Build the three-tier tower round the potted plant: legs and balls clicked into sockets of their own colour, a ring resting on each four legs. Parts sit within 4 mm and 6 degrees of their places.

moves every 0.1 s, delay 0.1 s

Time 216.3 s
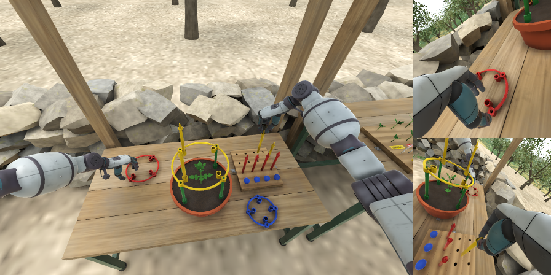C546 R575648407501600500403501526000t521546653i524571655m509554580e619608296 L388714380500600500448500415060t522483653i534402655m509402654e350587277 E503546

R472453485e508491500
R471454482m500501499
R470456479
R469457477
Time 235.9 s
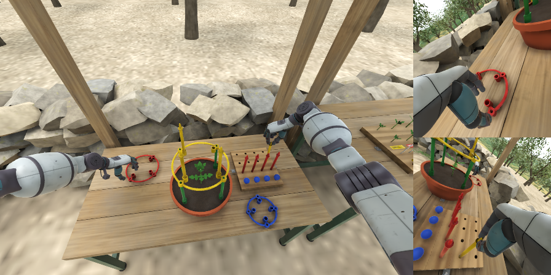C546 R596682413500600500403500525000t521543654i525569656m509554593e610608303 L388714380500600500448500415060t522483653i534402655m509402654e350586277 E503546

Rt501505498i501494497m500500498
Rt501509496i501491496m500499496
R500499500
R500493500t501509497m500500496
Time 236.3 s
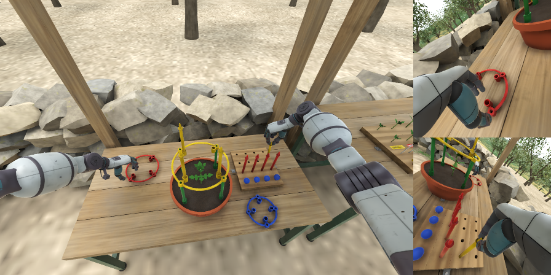C546 R596682413500600500403500525000t521544652i525568655m509553590e610608302 L388714380500600500448500415060t522483653i534402655m509402654e349586277 E503546

R500486500t501509498m500500496
R499472500m500500496
R496461498m500500496e517493493
R488452495
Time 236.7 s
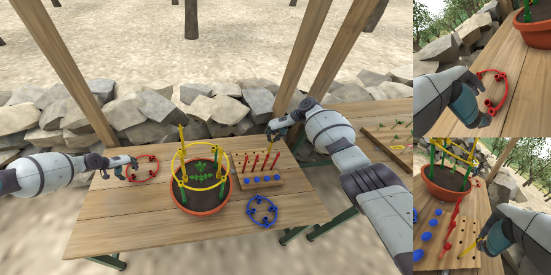C546 R595671413500600501403500525000t521544653i525568655m509554585e614607300 L388714380500600500448500415060t522483653i534402655m509402654e350586277 E503546

R480450492m500500496
R471452489
R466455487
R462458485m500501498
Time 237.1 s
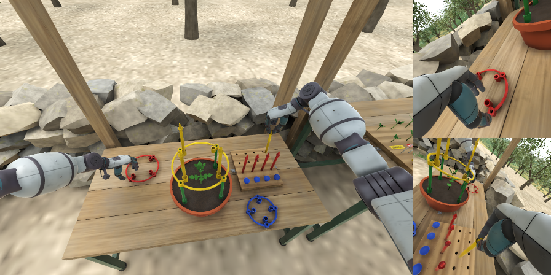C546 R585651409501600501403500525000t521544653i525568655m509554581e620606296 L388714380500600500448500415060t522483653i534402655m509402654e350587277 E503546

R461459485
R460459485499500501500
R460460485m500501499
R459460485
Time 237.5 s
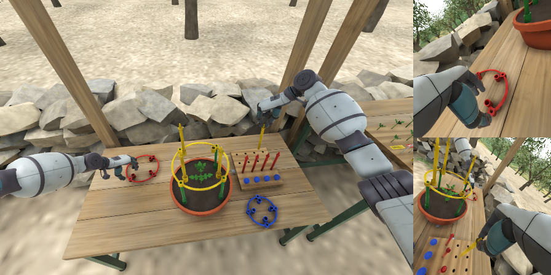C546 R569635403501600501403501525000t521544653i525568655m509555579e621606295 L388714380500600500448500415060t522483653i534402655m509402654e349587277 E503546

R459460485e498494507
R459461485
R460462484
R458463483
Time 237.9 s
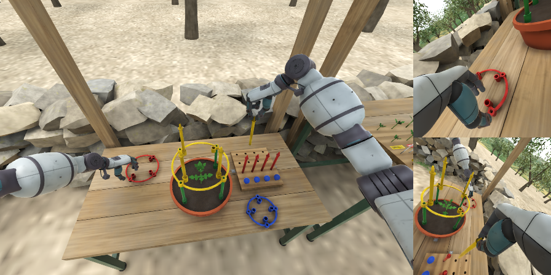C546 R552619396501600501403500525000t521544653i525568655m509555579e619604298 L388714380500600500448500415060t522483653i534402655m509402654e349586277 E503546

R458464483
R455469482
R452472482
R450480480
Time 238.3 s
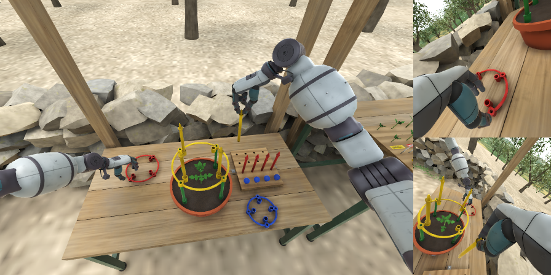C546 R533605389500600501403500525000t521544653i525568655m509555579e614602304 L388714380500600500448500415060t522483653i534402655m509402654e349586277 E503546

R448488479
R452497480
R457501483
R470504488
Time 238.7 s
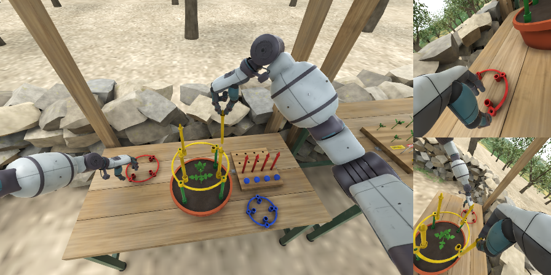C546 R514603381500600500403500525000t521544653i525568655m509556579e606604308 L388714380500600500448500415060t522483653i534402655m509402654e350586277 E503546

R481504492
R492502497
hold
R500500500t502509498
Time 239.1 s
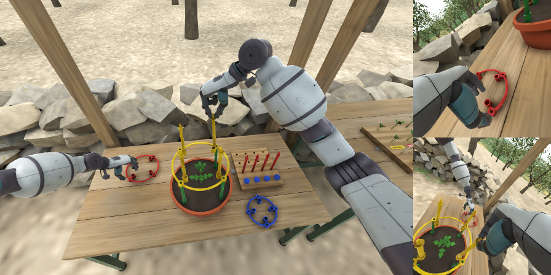C546 R508603379500600500403500525000t521544653i525568655m509556579e603605308 L388714380500600500448500415060t522483653i534402655m509402654e349586277 E503546

hold
hold
hold
hold
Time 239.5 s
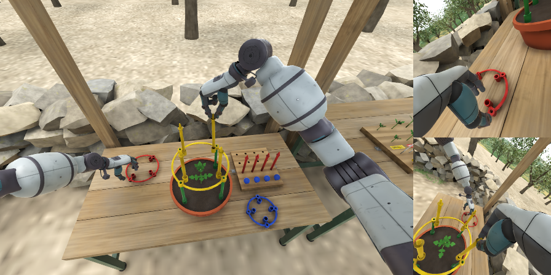C546 R508604379500600500403500525000t521544653i525568655m509555579e603606308 L388714380500600500448500415060t522483653i534402655m509402654e349586277 E503546

R500503501
R499507502
R498509502
R499509501
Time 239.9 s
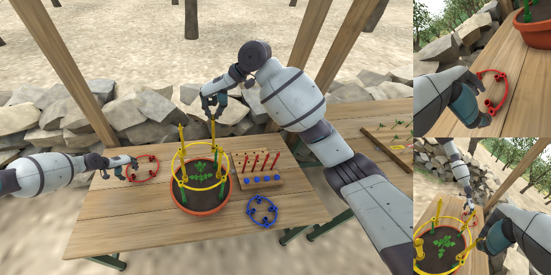C546 R508606379500600500403500525000t521544653i525568655m509556579e603606308 L388714380500600500448500415060t522483653i534402655m509402654e349586277 E503546

R500509500
R501509499
R501507499
R501506500
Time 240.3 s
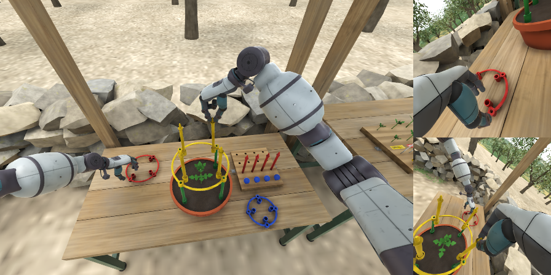C546 R508609379500600500403500525000t521544653i525568655m509556579e603608306 L388714380500600500448500415060t522483653i534402655m509402654e349586277 E503546

R501504500
hold
hold
Rt503509497i501492498
hold
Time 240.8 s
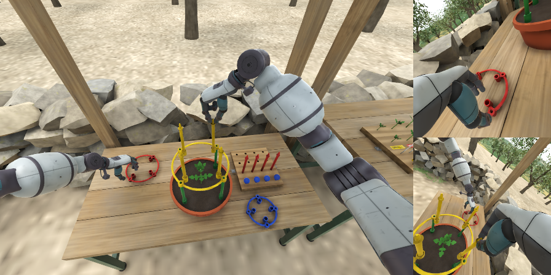C546 R508610379500600500403500525000t521544653i525568655m509555579e604609306 L388714380500600500448500415060t522483653i534402655m509402654e349586277 E503546

hold
hold
R502502499
R504505499
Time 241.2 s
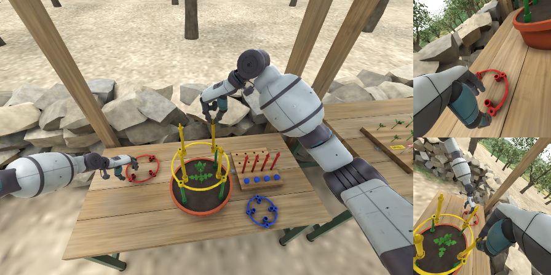C546 R508610379500600500403500525000t522544653i525568655m509555579e604609306 L388714380500600500448500415060t522483653i534402655m509402654e349586277 E503546

R505509499
R504510499
R503511499
R501514499
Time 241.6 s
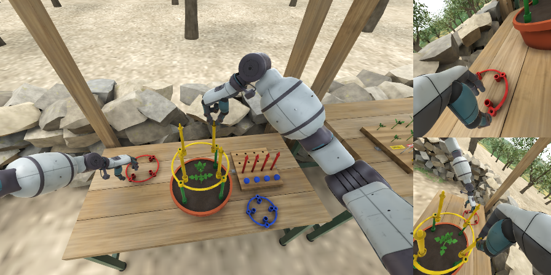C546 R510613379500600500403499525000t522544653i525568655m509555579e605610304 L388714380500600500448500415060t522483653i534402655m509402654e349586277 E503546

R501516500
R501518501t500507498i502490496
R501518501
hold
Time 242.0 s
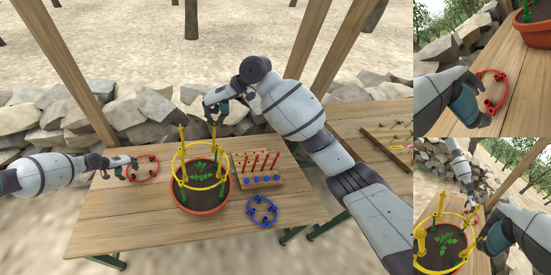C546 R510614380499600501403499525000t522544653i525567655m509555579e605611304 L388715381500600500448500415060t522483653i534402655m509402654e350587278 E503546

hold
hold
R502512501 L500505501
R502507501 L500512500
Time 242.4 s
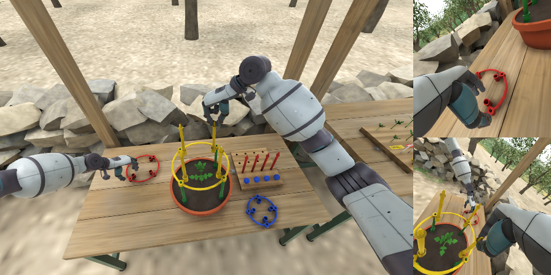C546 R510614379499600501403499525000t522544652i525567654m509555579e605611304 L388715380500600500448500415060t522483653i534402655m509402654e350587278 E503546

R501501501 L500519500
R501497500t500506499i501493498 L500520502
R501497500t500502499i500498499 L501520501
Rt500500499i500500499 L500515501
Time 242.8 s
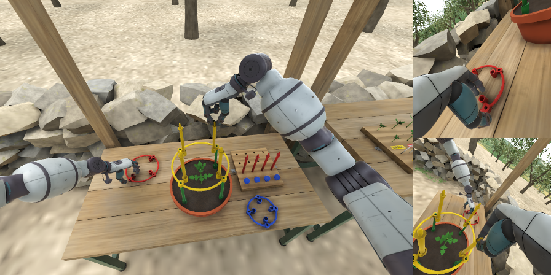C546 R510613378500600500403500525000t521543653i525568655m509555579e605610303 L388723379500600500448500415060t522483653i534402655m509402654e353594276 E503546

Ri500501500 L500509500
Rt500499500
Ri500501500
R500501500t501497500i500502499
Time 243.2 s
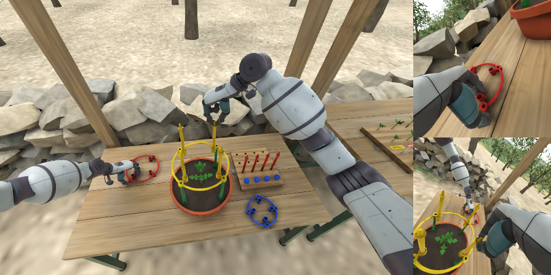C546 R510613379500600500403500525000t521542652i524570655m509555579e605610304 L388726380500600500448500415060t522483653i534402655m509402654e354596276 E503546

Rt500495500i499507499m500499503
Ri499508500m500500505
Rt500497501i499506501m500497507
Rt500500501m500499508
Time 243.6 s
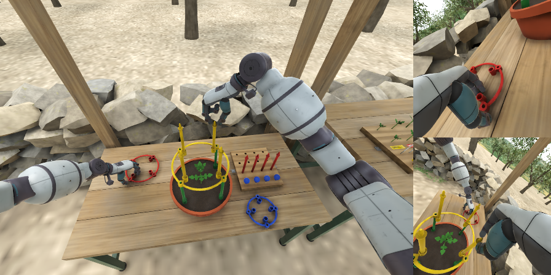C546 R510613379500600500403500525009t521537653i524577654m509554584e605610304 L388726379500600500448500415060t522483653i534402655m509402654e354596276 E503546

Rm500501505
Rm500501505
Rt500501500
Rm499500503
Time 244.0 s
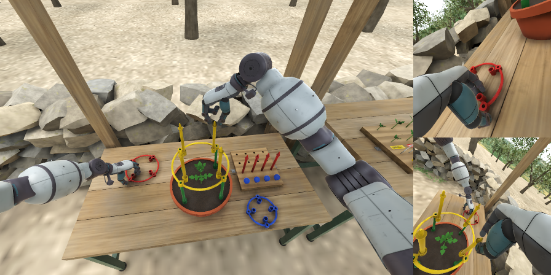C546 R510613379500600500403500525008t521538653i523578655m509554591e605610304 L388726379500600500448500415060t522483653i534402655m509402654e354596276 E503546

Rm499500502 L500501499
R500501500
Rm500500501
L500501500
R500501500
hold
R500497500 Lt500496500i500503500m500503500
R500491500 Lt500494500i500505500m500505500
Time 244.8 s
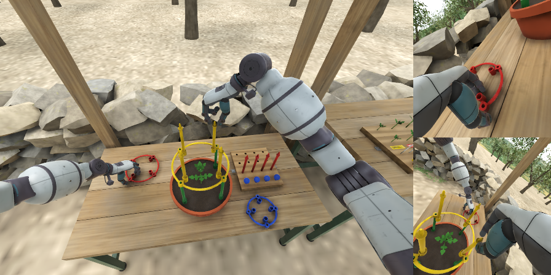C546 R510613379500600500403500525008t521538653i523578655m508554593e605610304 L388726379500600500448500415060t522482653i534402655m509402654e354597276 E503546

R503481501 Li500505500
R508471501 Lt500496500i500505500m500505500
R518469504 Lt500497500i500505500m500505500
R531478507 Lt500497500i500505500m500505500
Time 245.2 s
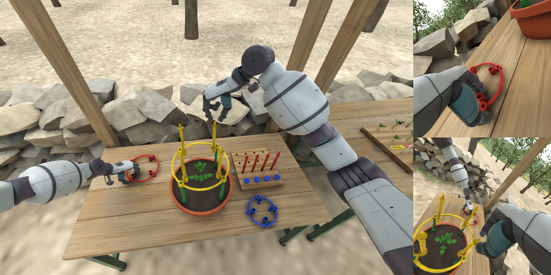C546 R512604379500600501403500525008t521538653i523578655m508554593e607605307 L388726379500600500448500415048t522477653i534408655m509408654e354596276 E503546

R541497509 Lt500497500i500505500m500505500
R546515510 Lt500496500i500505500m500504500
R544531509 Lt500501500i500501500m500505500
R538542508 Lt500494499i500502499m500502499
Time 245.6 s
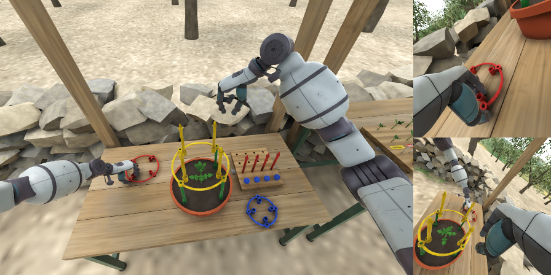C546 R529604383500600500403500525008t521538653i523578655m508554593e615605301 L388726379500600500448500415041t522475653i534413655m509413654e354597277 E503546

R531549507 Lt501482496i499507498m500506497
R526553506 Lt502471493i498513497m500511496
R522554504 Lt503470492i498514497m500513496
R520555503 Lt503471492i498515496m500514495
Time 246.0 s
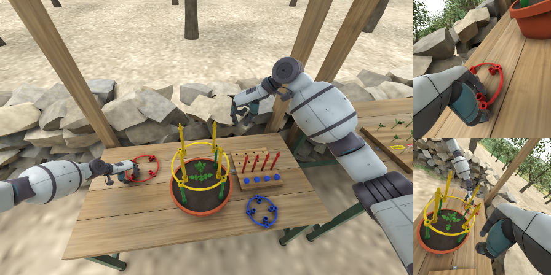C546 R542624385500600500403500525008t521538653i523578655m508554593e620611292 L388726379500600500448500415038t521472653i534414654m509414654e354597276 E503546

R519556503 L500497500
R517557503 L500491499
R516557503 L500479500
R515557503 L500465500e486468501
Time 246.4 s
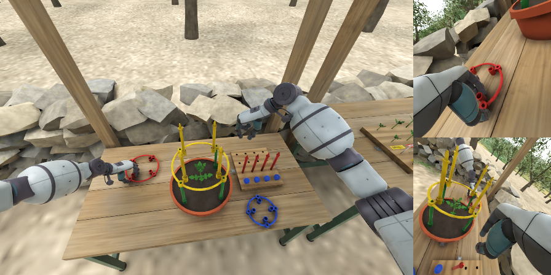C546 R549647386500600500403500525008t521538653i523578655m508554593e621618285 L388724379500600500448500415037t522472653i534414654m509414654e352593276 E503546

R515554502 L501453499e482460499
R515549502 L502445498e480457493
R512541501 L504443496499503500500e481462489
R508526501 L505441497500506499500e483468485
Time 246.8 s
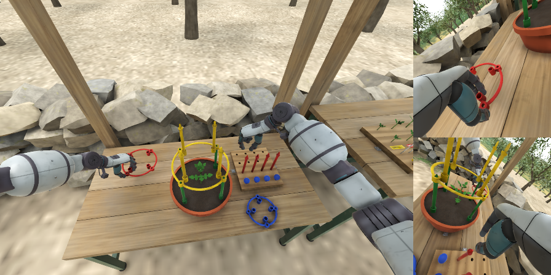C546 R556669388500600500403500525008t521538653i523578655m508554593e619623281 L388705379499600500448500415037t522472653i534414654m509414654e345576274 E503546

R504514501 L507441496500509499500e485473483
L507442494499512499500e487477483
L508441494499515499500
R501500500 L509440494500517499500
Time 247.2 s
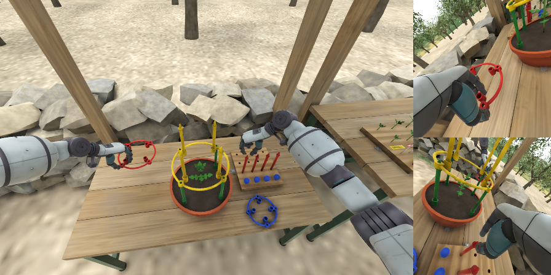C546 R557674388500600500403500525008t521538653i523578655m508554593e619624280 L391681377500600500437500423037t522472653i534414654m509414654e339566267 E503546

L510441494500518499500
L510441494499519499500
L511442495499520499500e497485498
L511443495499520499500
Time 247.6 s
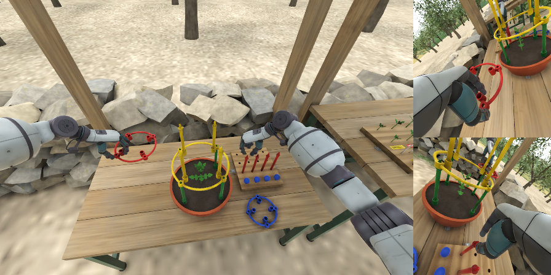C546 R557674388500600500403500525008t521538653i523578655m508554593e619624280 L395657374500600500419500441037t522472653i534414654m509414654e336560263 E503546

L513446495500520499500
L513449495499521499500
L514452496499521499500
L515453497499521499500
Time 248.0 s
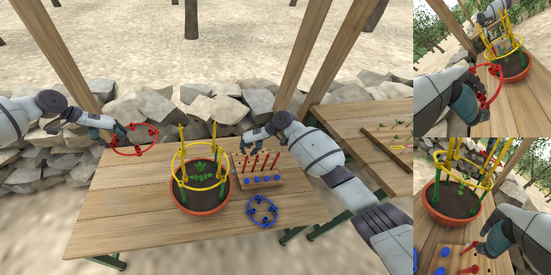C546 R557674388500600500403500525008t521538653i523578655m508554593e619624280 L400635372501600500406501466037t522472653i534414654m509414654e337556265 E503546

L517456497499521499500e506493517
L518458497500521499500e507492519
L520461498500521499500
L523464498499521500500
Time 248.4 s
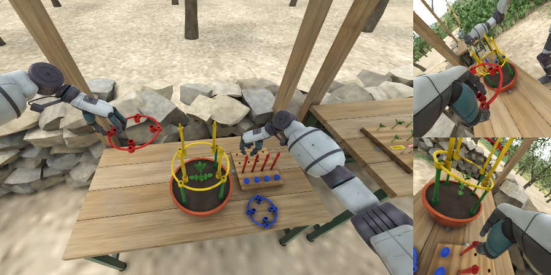C546 R557674388500600500403500525008t521538653i523578655m508554593e619624280 L406618370501600501400501494037t522472653i534414654m509414654e339553271 E503546

L526466499499521500500
L530469499499521499500
L536472499499520499500
L542476499499520499500e521495535
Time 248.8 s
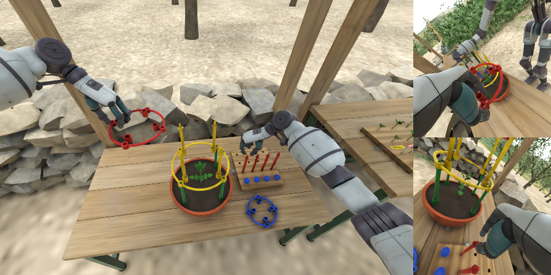C546 R557674388500600500403500525008t521538653i523578655m508554593e619624280 L417605370502600500403502523037t522472653i534414654m509414654e345553282 E503546

L548481500500520500500e525495538
L554485501500519500500e528497540
L558492500499517499500e531501540
L559498501499514499500e532503538
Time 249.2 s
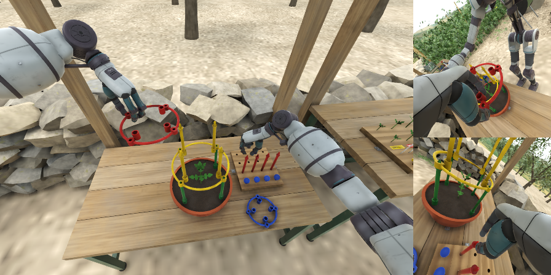C546 R557674388500600500403500525008t521538653i523578655m508554593e619624280 L437598370501600499413501549037t522472653i534414654m509414654e356552298 E503546

L559500501500510499500e532503535
L559505500500507500500e532504532
L555508500500505499500e530505529
L550507500500503499500e528504524
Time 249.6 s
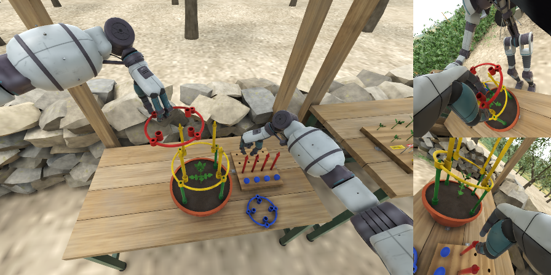C546 R557675388500600500403500525008t521538653i523578655m508554593e619624280 L461599370501600499420502560037t522472653i534414654m509414654e369553312 E503546

L540508500e522505518
L527505500
L514503500
hold
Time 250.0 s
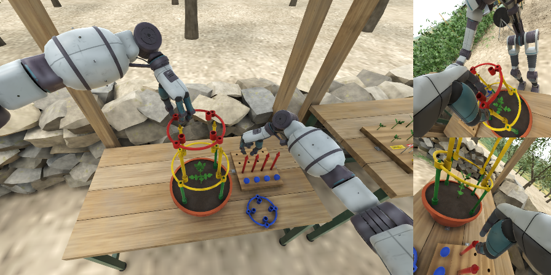C546 R557675388500600500403500525008t521538653i523578655m508554593e619624280 L476602370501600498421502562037t522472653i534414654m509414654e376554317 E503546

hold
hold
R500500500
hold
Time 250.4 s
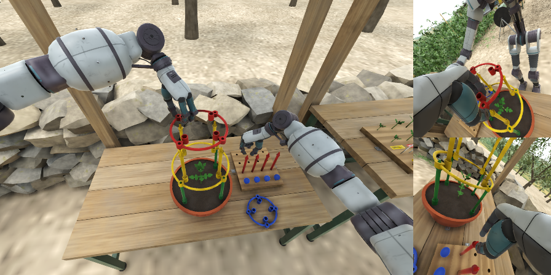C546 R557674388500600500403500525008t521538653i523578655m508554593e619624280 L477602370502600499421502562037t522472653i534414654m509414654e376554317 E503546

hold
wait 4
R500499500 L500499501
hold
L500499500
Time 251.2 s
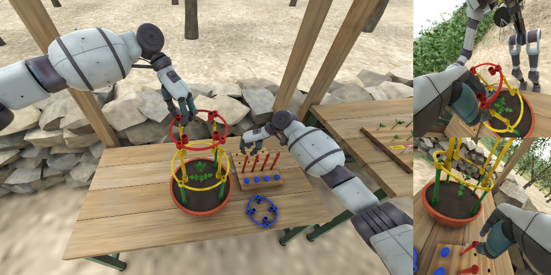C546 R557674388500600500403500525008t521538653i523578655m508554593e619624280 L477601370502600499421502562037t522472653i534414654m509414654e376554317 E503546

hold
hold
L500504500
L501509501499501500500
L501513502
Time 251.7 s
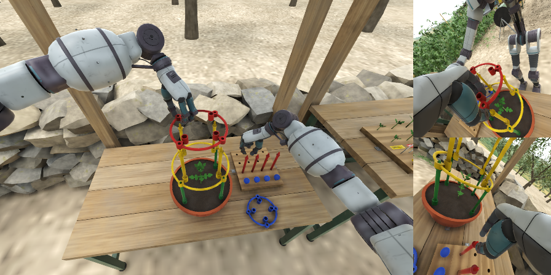C546 R557674388500600500403500525008t521538653i523578655m508554593e619624280 L477603370502600498422502562037t522472653i534414654m509414654e376555318 E503546

L501514502499502501500
R500500500 L500513501
L501511499
L500510499
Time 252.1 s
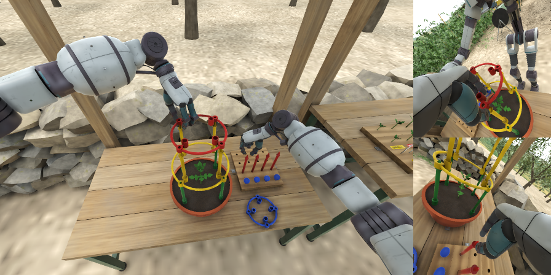C546 R557674388500600500403500525008t521538653i523578655m508554593e619624280 L477608371501600497423502563037t522472653i534414654m509414654e377558318 E503546

L500510500e499501499
L500510500
L500509500
L500506500
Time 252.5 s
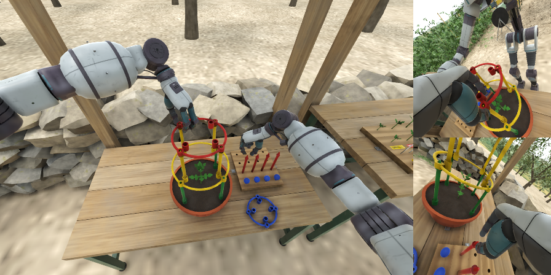C546 R557674388500600500403500525008t521538653i523578655m508554593e619624280 L477612370501600498423502563037t522472653i534414654m509414654e377559318 E503546

hold
hold
hold
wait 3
R500504500 Lt501485497i499508498m500507498
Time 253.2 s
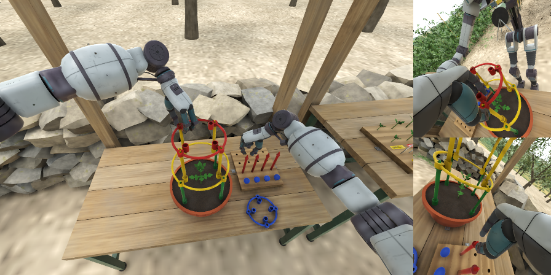C546 R557674388500600500403500525008t521538653i523578655m508554593e619624280 L477613371501600498423502563037t522472653i534414654m509414654e377559318 E503546

R500508500 Lt501500500i500501500m500501500
R500513500 Lt500501500i500499500m500499500
R500515501
R500514501 Lt499500500i500499500m500499500
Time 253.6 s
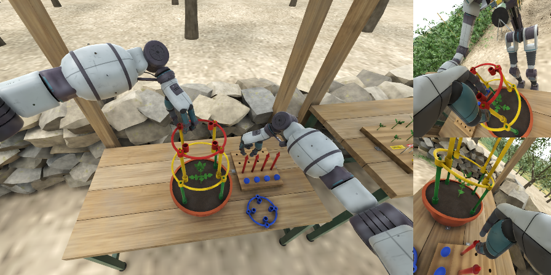C546 R557678388500600500403500525008t521538653i523578655m508554593e618625280 L477613371501600498423502563041t522474653i535412654m509412654e377559318 E503546

R500510500t500502500i500498500 L500499500i500499500m500499500
R500505500t500505500i501495500 L500493500t500504500i500495500m500495500
Rt500505500 L500485500t500507500i499491500m500491500
Rt500505500i501495500 L498472499i499493500
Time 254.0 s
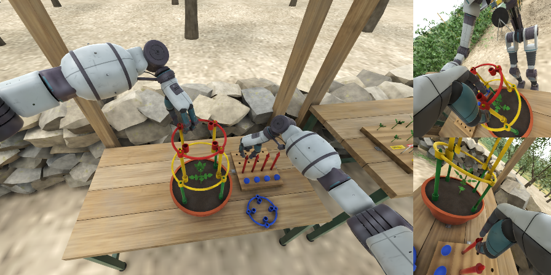C546 R557681388500600500403500525003t522541653i524575655m508554593e617626280 L477611370501600497423502563047t522476653i535409655m509409654e377558318 E503546

Rt500505500i500495500 L493462498t500503500i499497500m500496500e494482497
Rt500505500i500495500 L479461495e485481490
Rt500501500i500499500 L465467492m500501500e477485483
Rt500504498i501496498m500500499 L451482489e469492475
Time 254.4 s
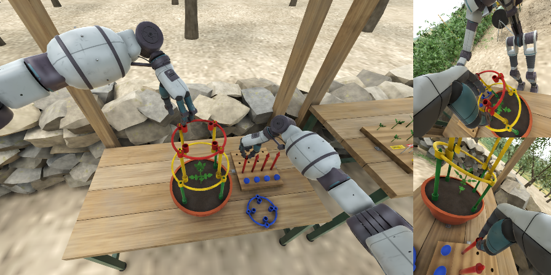C546 R557681388500600500403500525000t521545654i524571656m508554593e616626280 L471597369501600498423502563057t522481653i533404654m509403654e371552315 E503546

Rt500507497i501493497m500500496 L445492487e466496469
Rt501509497i502491497 L442504487e466501466
Rm500500496 L443511487e468503466
Rm500500496 L444519487e471505466
